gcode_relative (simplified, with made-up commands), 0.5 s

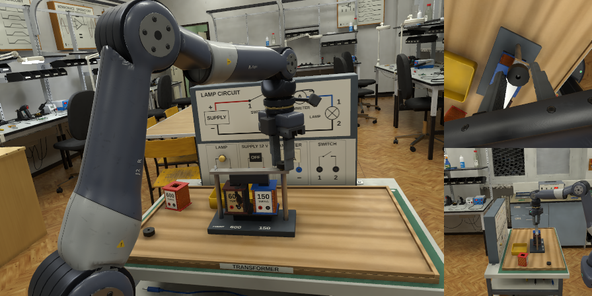R 508 -189 1036, 0 0 -100, -64 -77 0, 36. Camera -216 -352 1294, 88 38 -27, 37 -92 -10

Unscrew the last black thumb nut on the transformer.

G91 G1 X0.3 Y-0.1 Z-0.1 A0.0 B0.1 C-58.1 S36.2
